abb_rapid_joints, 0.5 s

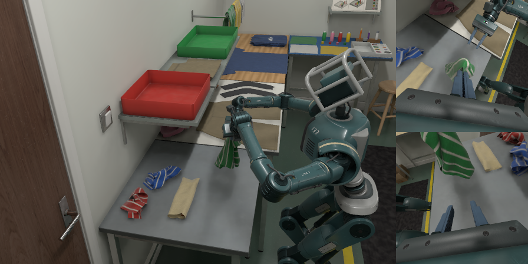R joints 66 51 -61 96 -65 69 -54, 486 -124 118, 0 77 -64, 100 0 0, 39. L joints 99 50 -73 107 -70 71 -8, 458 92 268, 22 -61 -76, -94 -35 1, 2. Torso joints 298. Base. Camera 267 1436 1095, 22 -83 -51, -97 -24 -3
T_ROB_R: MoveAbsJ [65.9,50.5,-60.6,95.5,-64.8,69.2,-53.9], vmax, fine, tool0;
T_ROB_R: g_MoveTo 39.3;
T_ROB_L: MoveAbsJ [99.5,49.6,-72.9,107.3,-70.1,71.2,-8.0], vmax, fine, tool0;
T_ROB_L: g_MoveTo 2.1;
Set_torso [298.3];
Set_base [0.0,0.0,0.0];

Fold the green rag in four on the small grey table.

T_ROB_L: MoveAbsJ [99.5,49.6,-72.9,107.4,-70.1,71.2,-8.0], vmax, fine, tool0;
T_ROB_L: g_MoveTo 0.0;
Set_base [0.0,0.1,0.0];
